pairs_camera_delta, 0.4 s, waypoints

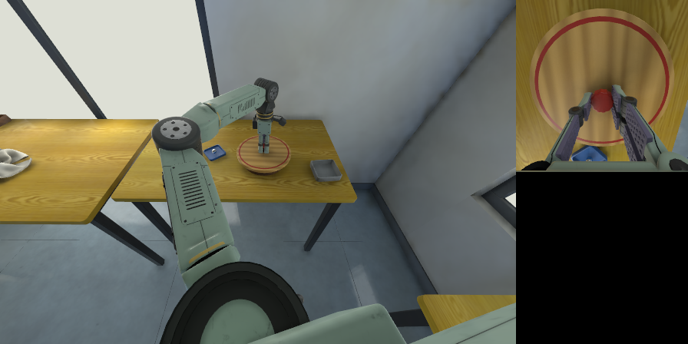R 26 -115 774, 0 68 74, -4 74 -68, 31. Base. Camera 581, 0 -67 -74

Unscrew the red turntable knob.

position x=+0 y=+0 z=+0 rotation rx=-0.1 ry=-38.5 rz=-42.1 grip=-31 | base forward=+0 left=+0 turn_left=+0.0
